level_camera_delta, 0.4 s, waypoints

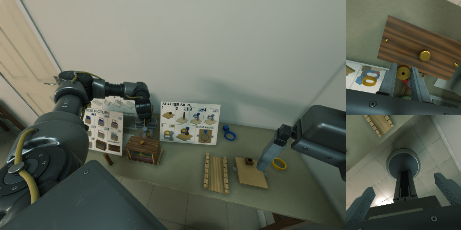R 210 212 83, 0 100 0, 81 0 -58, 110. L -146 582 508, 0 100 0, -100 0 9, 24. Base. Head 36 40. Camera 779, 0 65 76, 100 0 0

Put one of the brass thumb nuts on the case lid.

L418496499500409500476 B500500500
